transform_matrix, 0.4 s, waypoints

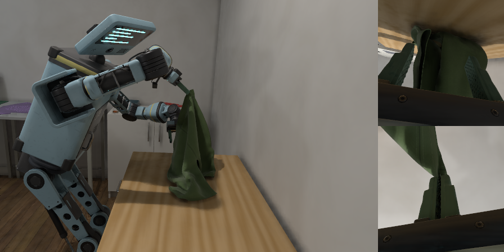R 506 50 1172, 75 16 -64, -21 98 0, 3. L 484 168 883, 10 -80 -59, 99 12 0, 70. Base. Camera 407 -1318 1370, 8 96 -26, 100 -7 6
right matrix: -0.630 -0.212 0.747 0.506 -0.136 0.977 0.163 0.050 -0.765 0.001 -0.645 1.172; gripper: 0.003
left matrix: -0.073 0.992 0.099 0.484 0.587 0.123 -0.800 0.168 -0.806 0.000 -0.592 0.883; gripper: 0.070
base: 0.000 0.000 0.000

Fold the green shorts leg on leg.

right matrix: -0.629 -0.213 0.748 0.505 -0.136 0.977 0.164 0.050 -0.766 0.001 -0.643 1.172; gripper: 0.005
left matrix: -0.049 0.997 0.052 0.477 0.641 0.072 -0.764 0.137 -0.766 -0.004 -0.643 0.861
